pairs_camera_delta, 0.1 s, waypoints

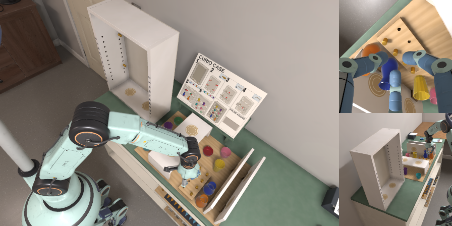R 83 297 906, 4 65 76, 39 -71 59, 24, tips 0 -20 147, 17 10 146, -17 10 147. Base. Camera 1071, 7 -57 -82

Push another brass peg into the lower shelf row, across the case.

position x=+16 y=+25 z=+1 rotation rx=-3.5 ry=+1.1 rz=-2.5 grip=+1 thumb thumb_x=+0 thumb_y=-1 thumb_z=+0 index index_x=+0 index_y=+0 index_z=+0 middle middle_x=+0 middle_y=+0 middle_z=-1 | base forward=+0 left=+0 turn_left=+0.0
